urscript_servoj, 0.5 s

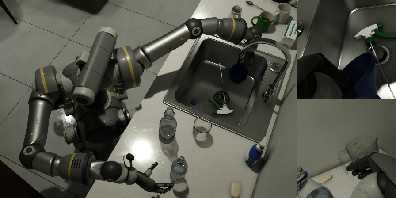R joints 135 20 -90 84 -81 26 -108, 750 163 1080, -23 85 -47, 96 26 0, 81, tips 13 -11 103, 18 89 104, 3 90 105, -10 90 102, -24 88 86. L joints 55 115 -77 47 -18 75 105, 276 772 926, -41 -9 -91, -91 1 41, 0, tips 14 -31 104, 21 -42 105, 6 -43 105, -9 -36 47, -18 -35 43. Torso joints 109. Camera 1069 -4 2229, -49 16 -86, 32 95 0
servoj([2.3483, 0.3510, -1.5689, 1.4720, -1.4201, 0.4541, -1.8903]) # right
rq_move(0) # right
set_thumb([0.013, -0.011, 0.103]) # right
set_index([0.018, 0.089, 0.104]) # right
set_middle([0.003, 0.090, 0.105]) # right
set_ring([-0.010, 0.090, 0.102]) # right
set_little([-0.024, 0.088, 0.086]) # right
servoj([0.9555, 2.0125, -1.3512, 0.8254, -0.3069, 1.3030, 1.8285]) # left
rq_move(255) # left
set_thumb([0.014, -0.031, 0.104]) # left
set_index([0.021, -0.042, 0.105]) # left
set_middle([0.006, -0.043, 0.105]) # left
set_ring([-0.009, -0.036, 0.047]) # left
set_little([-0.018, -0.035, 0.043]) # left
set_torso([0.109])

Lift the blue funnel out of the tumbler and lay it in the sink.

servoj([2.3473, 0.3510, -1.5680, 1.4716, -1.4188, 0.4545, -1.8923]) # right
set_thumb([0.013, -0.010, 0.103]) # right
set_index([0.018, 0.088, 0.104]) # right
set_little([-0.024, 0.087, 0.086]) # right
servoj([0.9284, 1.9053, -1.4073, 0.7976, -0.3129, 1.1474, 1.8429]) # left
set_thumb([0.020, -0.052, 0.095]) # left
set_index([0.018, -0.035, 0.103]) # left
set_middle([0.005, -0.038, 0.102]) # left
set_ring([-0.009, -0.035, 0.047]) # left
